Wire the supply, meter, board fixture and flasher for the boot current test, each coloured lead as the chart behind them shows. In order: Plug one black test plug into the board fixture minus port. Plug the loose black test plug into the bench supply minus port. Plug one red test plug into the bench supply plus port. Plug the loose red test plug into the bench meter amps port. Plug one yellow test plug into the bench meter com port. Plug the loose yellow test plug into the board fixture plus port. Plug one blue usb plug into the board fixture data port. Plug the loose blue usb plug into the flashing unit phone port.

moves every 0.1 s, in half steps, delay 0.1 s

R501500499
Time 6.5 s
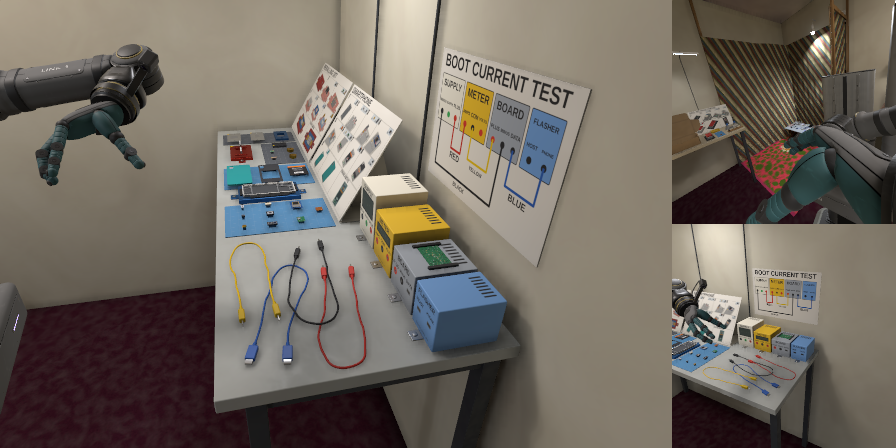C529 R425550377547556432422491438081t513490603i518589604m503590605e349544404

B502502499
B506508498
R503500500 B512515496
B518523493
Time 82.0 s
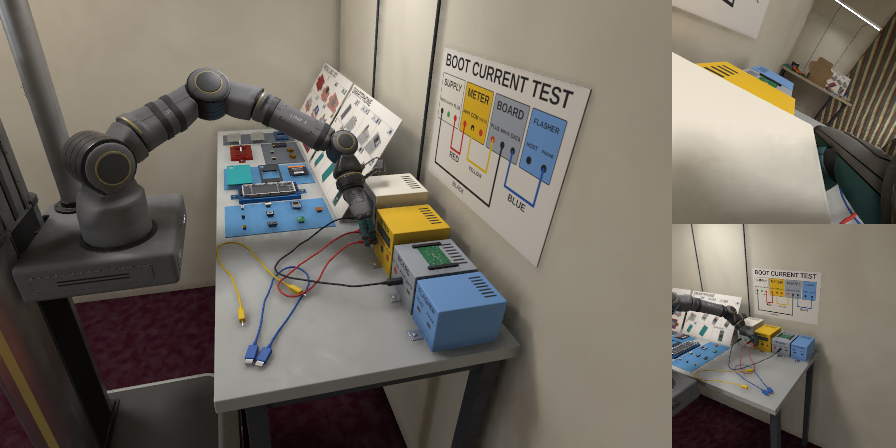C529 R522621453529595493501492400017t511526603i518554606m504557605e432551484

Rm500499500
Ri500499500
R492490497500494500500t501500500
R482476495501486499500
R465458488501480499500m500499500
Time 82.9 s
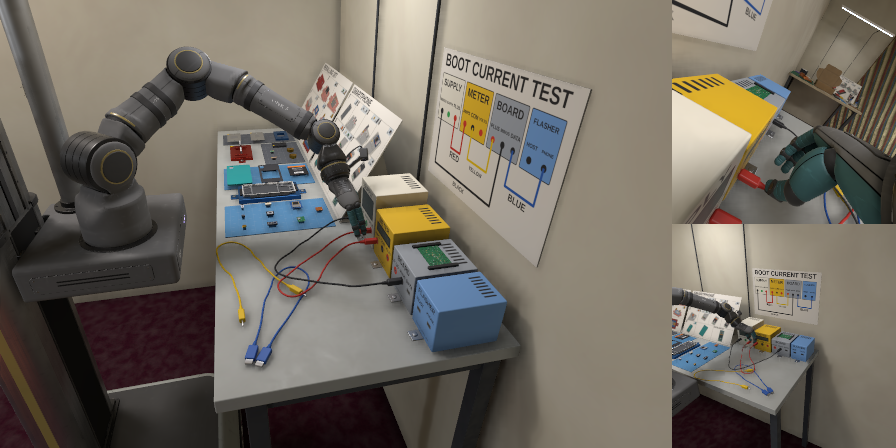C529 R513613449531595496510493401020t513523604i518555605m504555606e422540486

R398494423499578501500e493494501
R399502421499578501500
R400510423500574500500
R411522429501562501500
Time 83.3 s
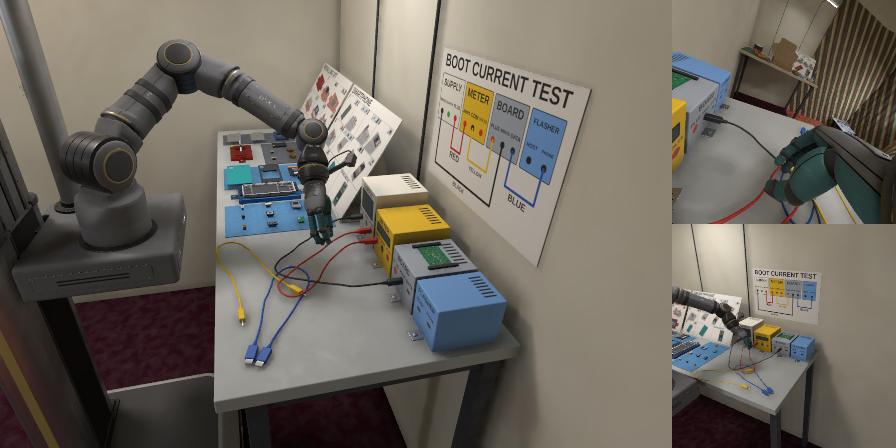C529 R494611434527595483464493407019t513523604i518555605m504555606e419538486

R424532440500548503500
R444534456500532503500
R462528470499520501500
R478516482
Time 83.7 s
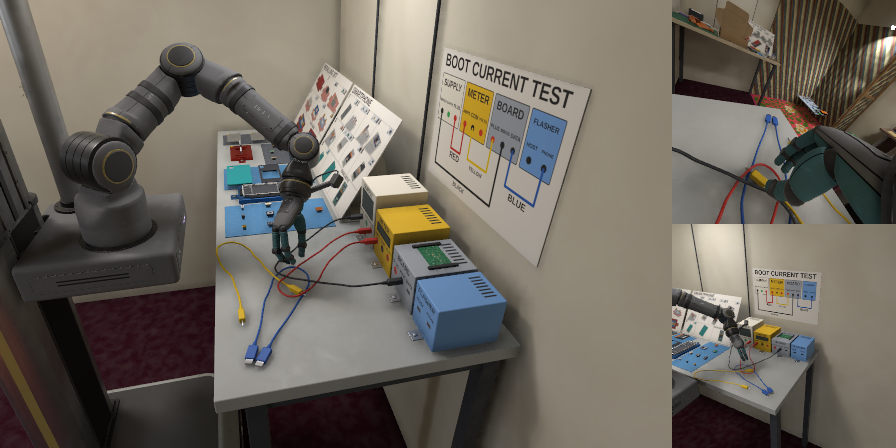C529 R481617424521595477440493421019t513523604i518555605m504555606e421540486

hold
R497502497500502500500
hold
hold
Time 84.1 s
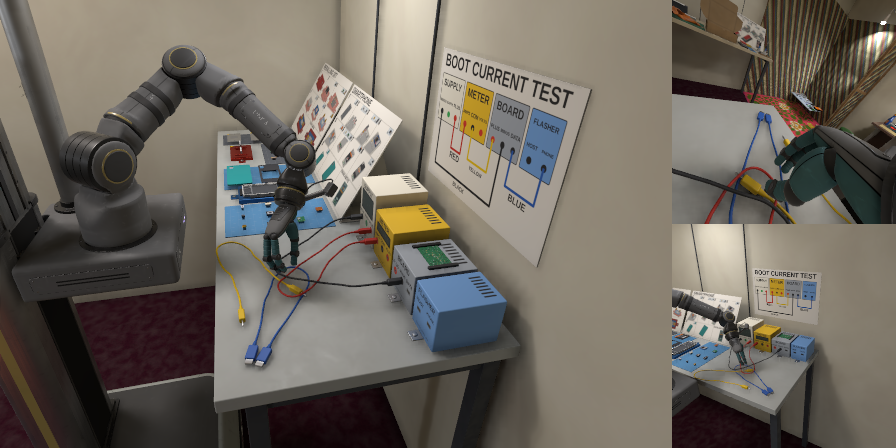C529 R479618422520595475437493423019t513523604i518555605m504555606e422540487

R507510493t500501500i500499500m500499500e512502492
R512522486t500503499i500498499m500498499
R517538480t501510497i500493498m500496498
R518548478t500503500i500498500m500499500
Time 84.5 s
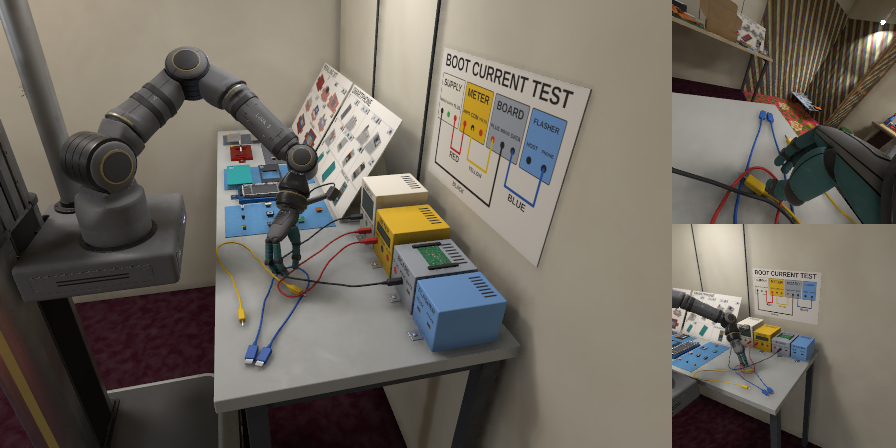C529 R480621421520595475437493423016t513525604i518554605m504554605e423541486

R516548482t501508498i500495499m500497499
R512542489t501513495i499492497m500495498
R505528493t500495502i500503501m500502501
R499518496t499490503
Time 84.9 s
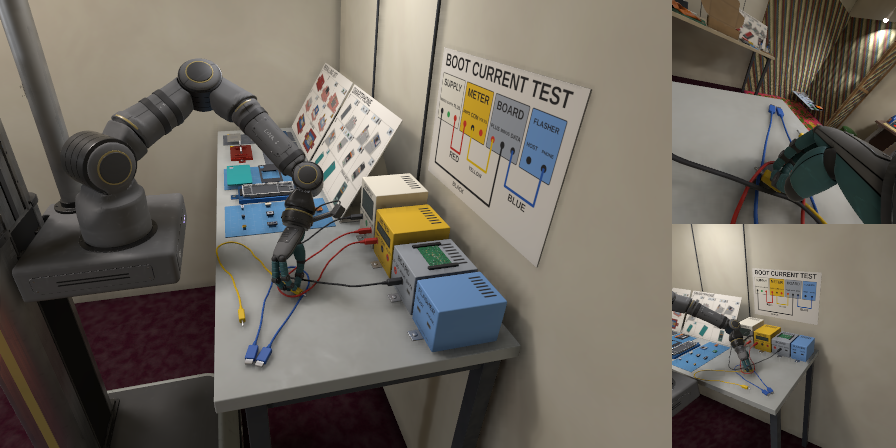C529 R483629418520595475437493423000t514537600i517547603m504549603e429546485

R499516496t498484505
Rt497482505
Rt496481505
Rt495478505
Rt495476505
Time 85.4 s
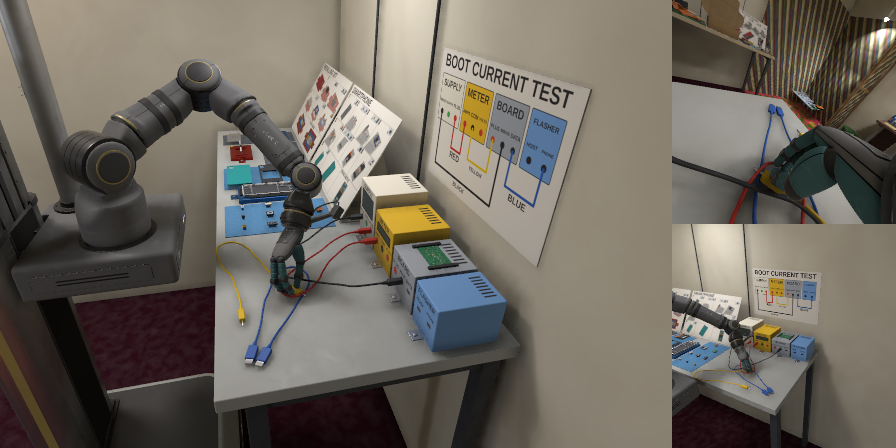C529 R482628418520595475437493423006t516535601i518553605m504554606e429547485

R504516499t494474505
R503508500t494473505
R504500502t493471504
R507494505t493471504
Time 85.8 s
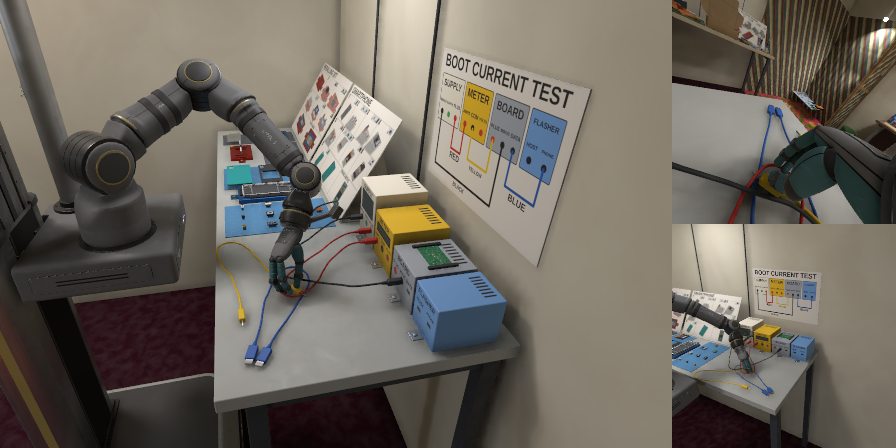C529 R482628418520595475437493423013t514529604i518553605m504554606e429546485

R510492508t493474502
Rt500502500
R503492503t503515499
Rt504517498
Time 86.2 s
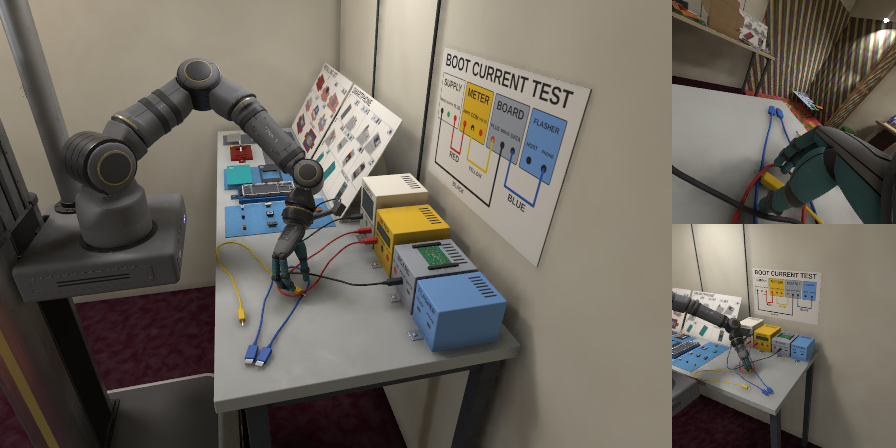C529 R483627419520595475437493423031t509510606i518553605m504554606e428546485

Rt503511498
hold
R501502499
R500508500
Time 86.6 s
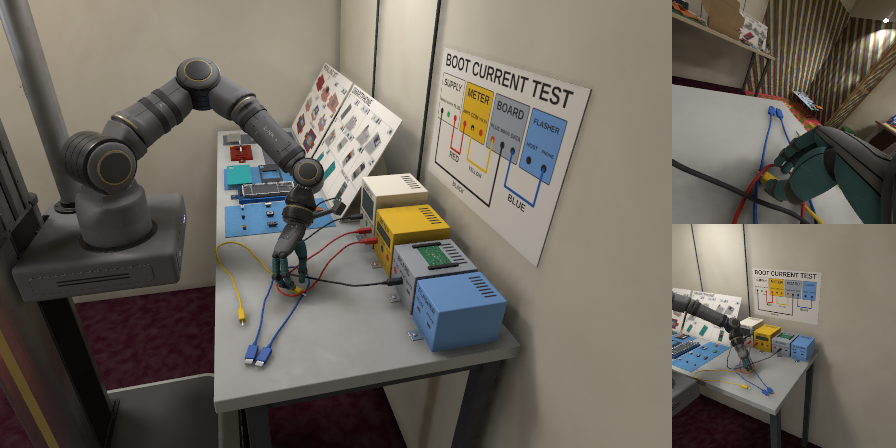C529 R483626419520595475437493423017t513524604i518553605m504554606e428546485

R499518501500502500500
R499522501
R500522500
Re506502495
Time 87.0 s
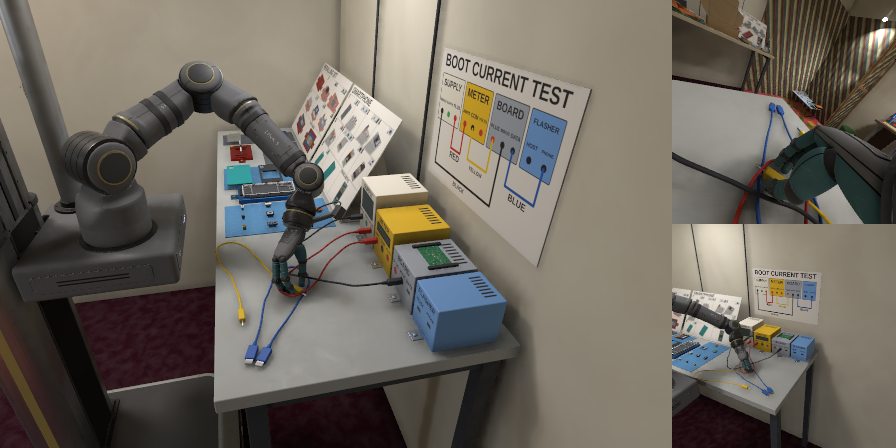C529 R483629419520595475436493423017t513524604i518553605m504554606e429547485

hold
R500504500
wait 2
Rt500504500i500495500m499496500
hold
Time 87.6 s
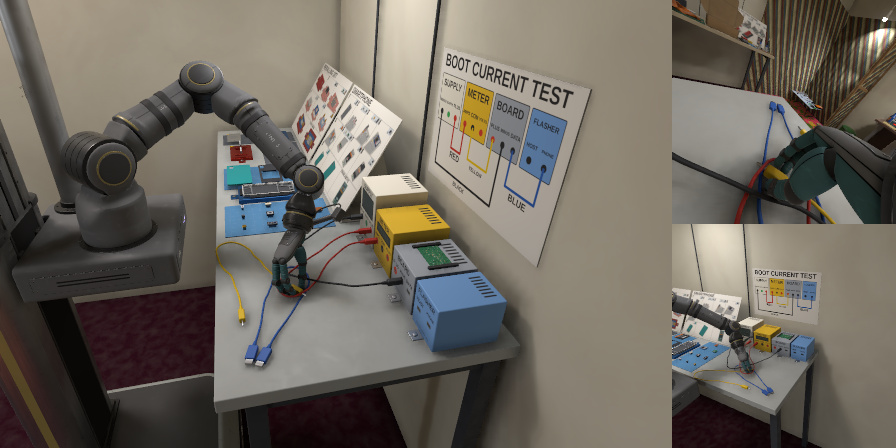C529 R483630419520595475436493423017t513524604i518553605m504553605e430547485

Rt500504500i500494500m500496500
Ri500496500m500496501
Rt500499500i500499500m500496501
Ri500500499m500496500
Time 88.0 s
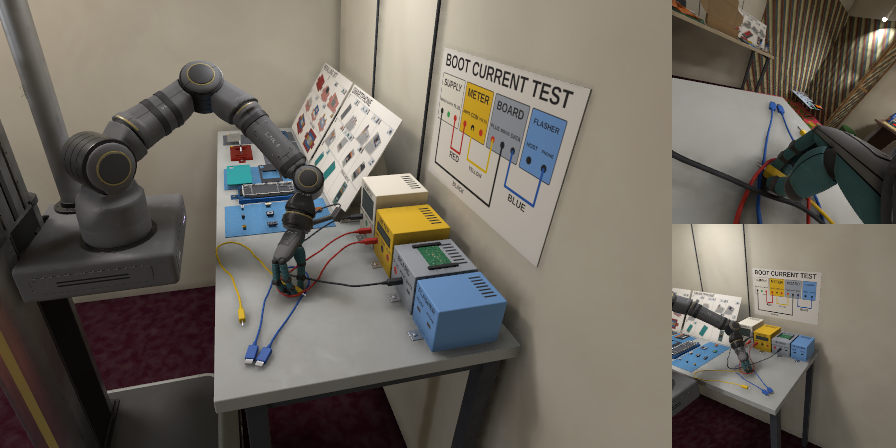C529 R482630419520595475436493423010t513526605i518549606m503549605e429547485

Rt500507498i500494498m500499499
Rt501516495i499488496m500497498
Rt502524491i499484494m500495497
Rt503524491i499483493m500494498
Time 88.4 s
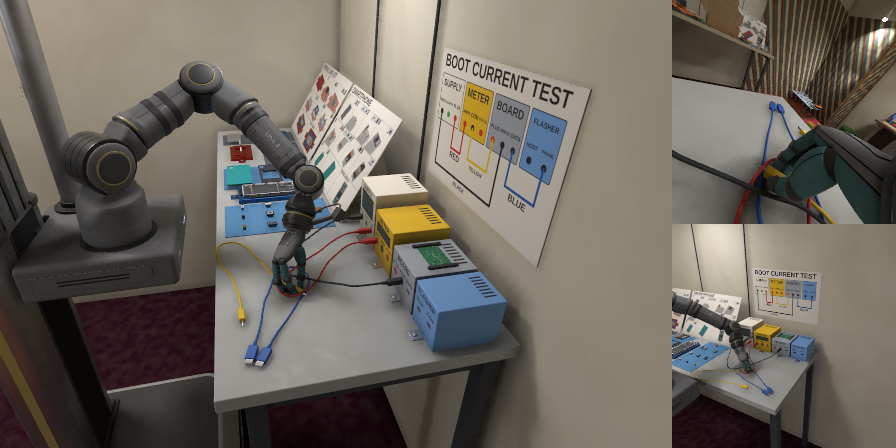C529 R482630419520595475436493423008t513528604i518547606m503548604e430547485

hold
Rt503523490
Rt503525490m500493497
Ri493488494
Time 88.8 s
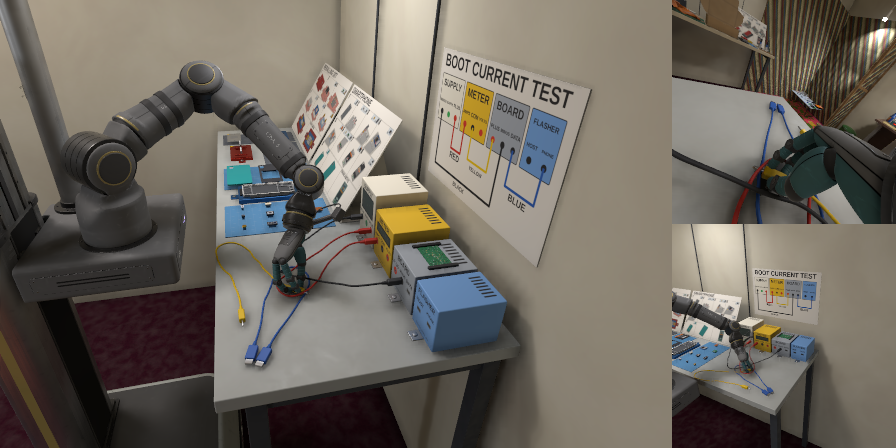C529 R482630419520595475436493423007t512527605i524544605m503549604e430547485

hold
hold
Ri498484493
Rt505524490
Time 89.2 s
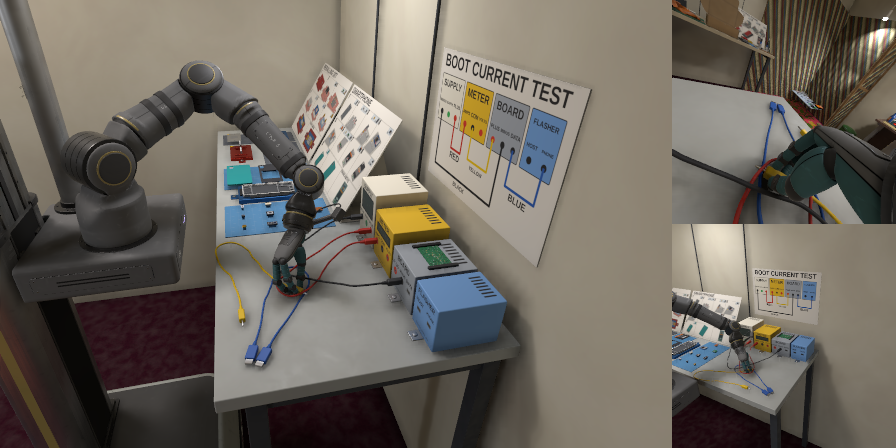C529 R483630419520595475436493423007t511528605i517547605m503549604e430547485

Rt506524490i500487495
hold
Rt506523491
Rm501493498
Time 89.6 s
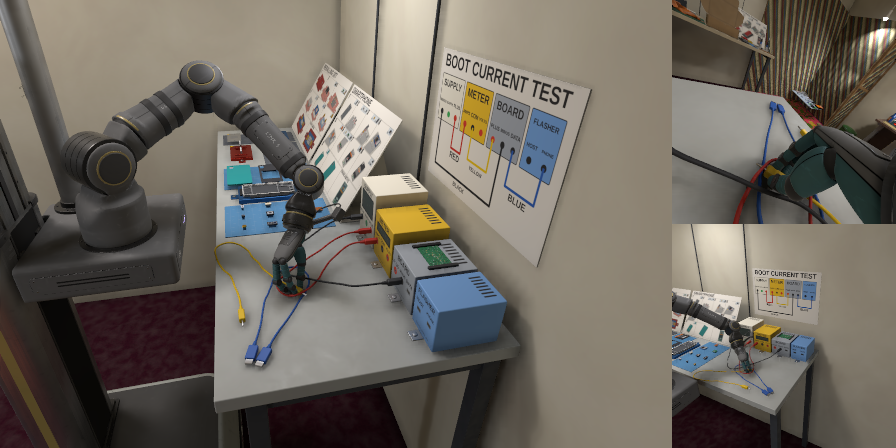C529 R483630419520595475436493423007t513529604i517548606m503548604e429547485

hold
hold
hold
hold
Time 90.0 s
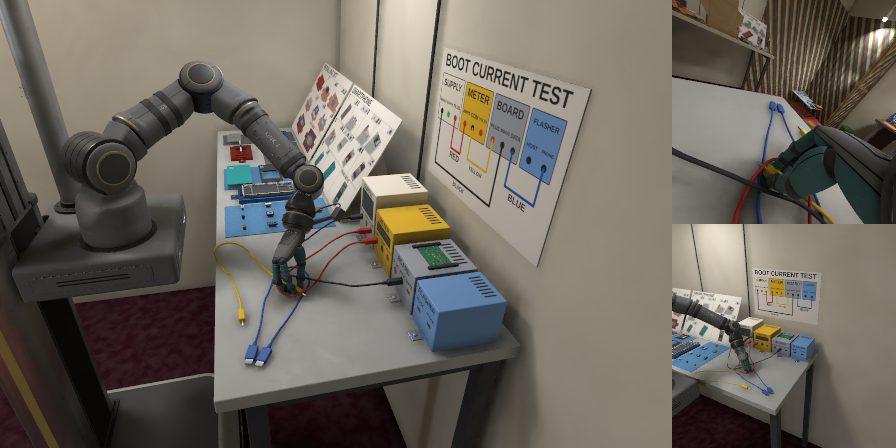C529 R482630419520595475436493423007t514529605i517548606m503548605e429547485

hold
R491502508
R481494517
R470472524501496501500
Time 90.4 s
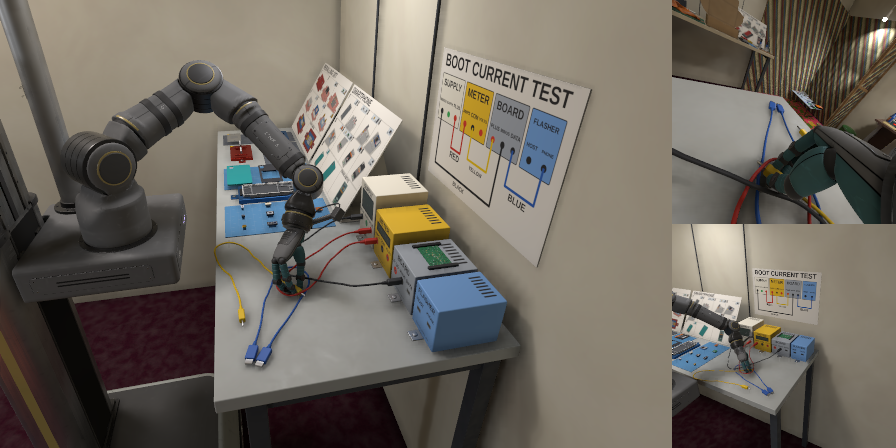C529 R482630420520595475436493423006t515529605i517548606m503547605e429547485

R470444524501490501500
R485418522500476500500t501522491
R505410523500464500500t500523491
R542434529500448500500t499523491i500488496e454454493
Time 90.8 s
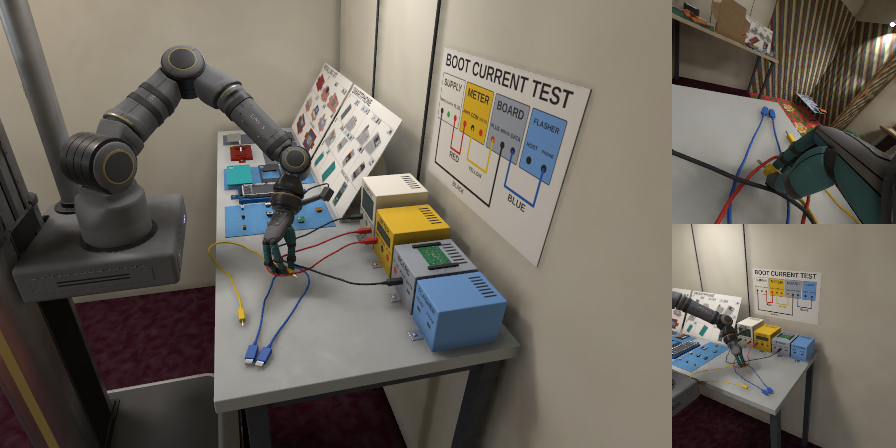C529 R478620424522595478444493417006t515529605i517549606m503547605e420540487

R575470538499434501500t499523490e479474492
R596496543499426501500
R603504545500424500500i499487495
R604510543500426500500
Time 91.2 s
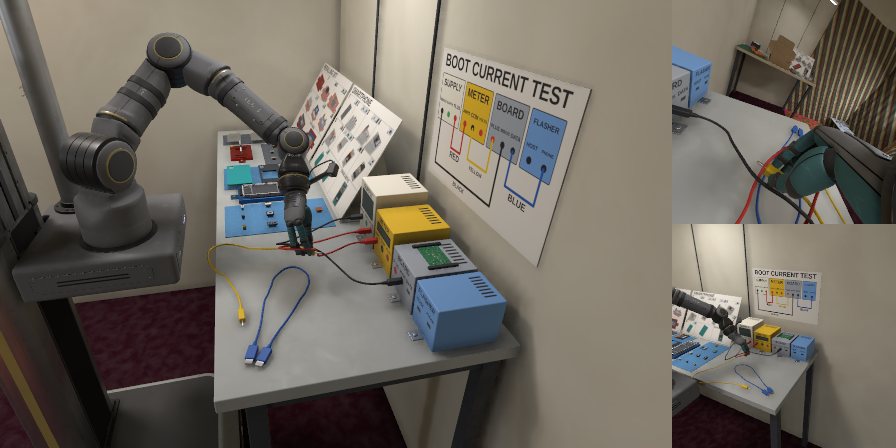C529 R493614433529595489486493401006t513531604i518550607m503550606e415534486

R603516542501430499500
R595526536501440499500
R582532528501454499500
R563532519501470499500
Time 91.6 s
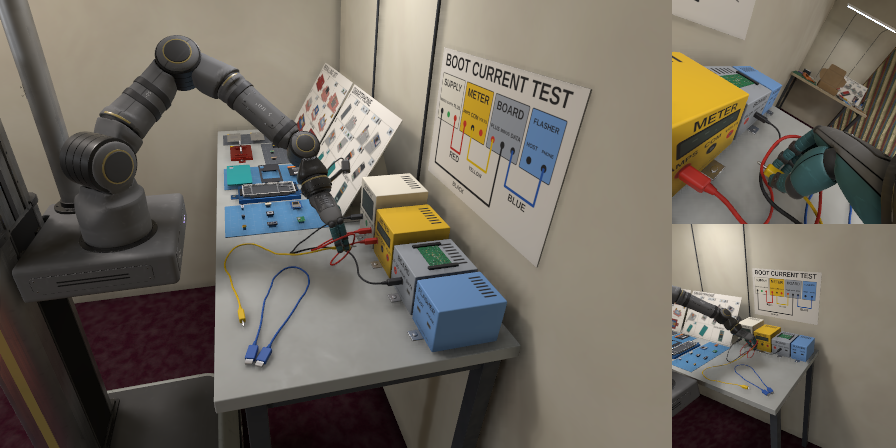C529 R508617439531595500520493402006t513531604i518550607m503550606e420535484

R543526512501480499500
R524516505
hold
hold
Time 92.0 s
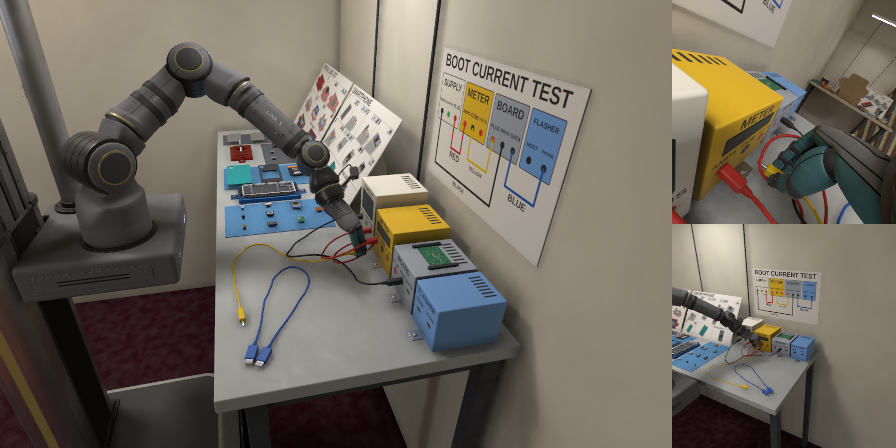C529 R515621442531595504532493405006t513531604i518550607m503550606e425538482

hold
R499500499500500494500
R499500499502500490500
R496502498504500483500
R494504497505500476500
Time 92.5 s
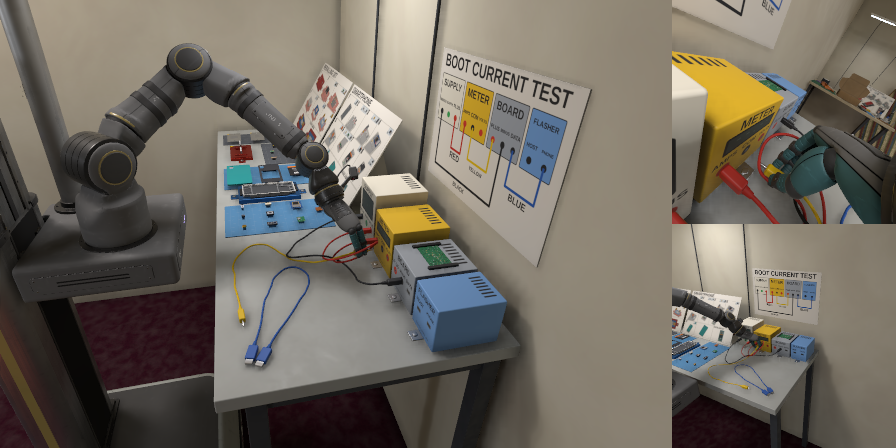C529 R515621442534594504532493405006t513531604i518550607m503550606e424539484

R492506497506500471500
R490506498507500466500
R489506497507500466500
R490506495509500465500
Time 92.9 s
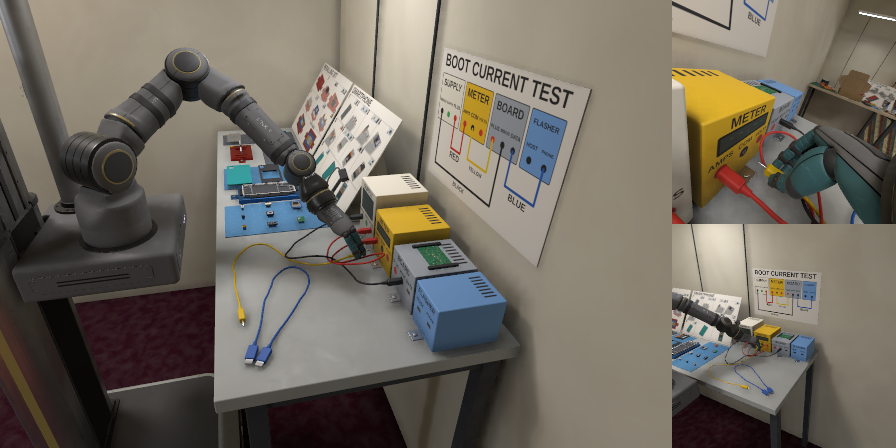C529 R514622442551586508530491405006t513531604i518550607m503550606e420544490

R492508497509500465500
R492506497509500465500
R492508497507500466500
R492506497507500466500e474574537
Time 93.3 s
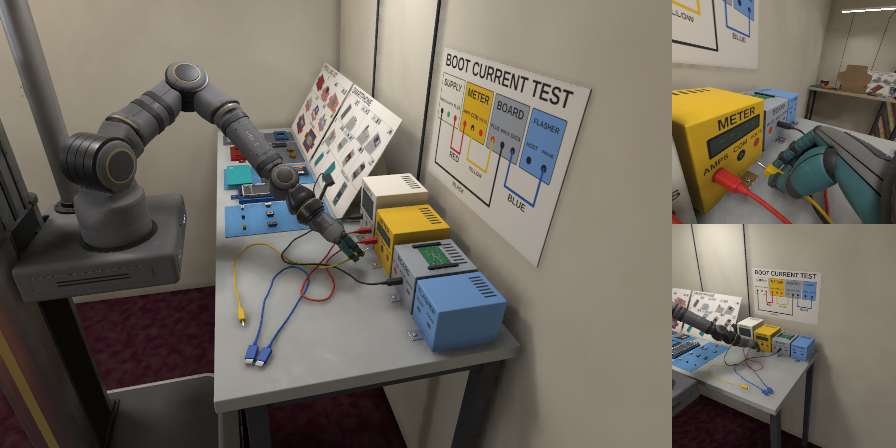C529 R513623441568573513528490405006t512531604i518550607m503550606e416553496

R492500497507500466500
R489490499509500468500
R483468502506500473500e468518515
R479452503504500480500e469478507
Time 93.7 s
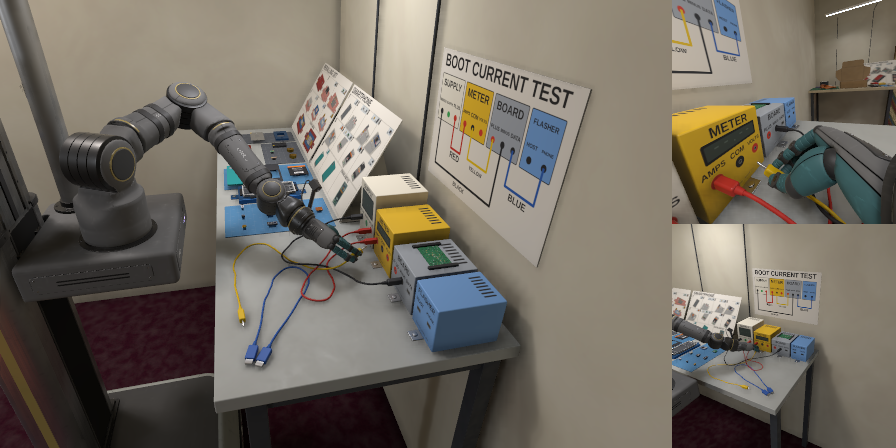C529 R512623441579559515526489404006t512531604i518550607m503550606e412562501

R480450505502500487500
R486462502503500492500
R493478501
hold
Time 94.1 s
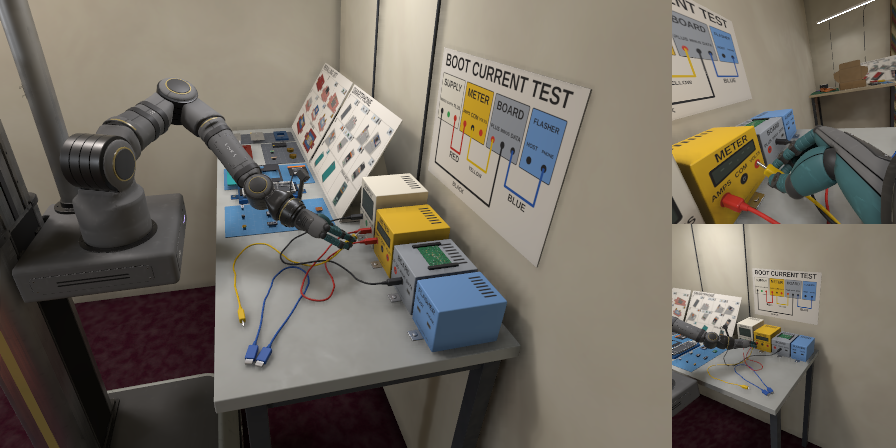C529 R509614442585550517525489404006t512531604i518550607m503550606e407559501

hold
hold
R503500497498500504500
R506502497497500511500
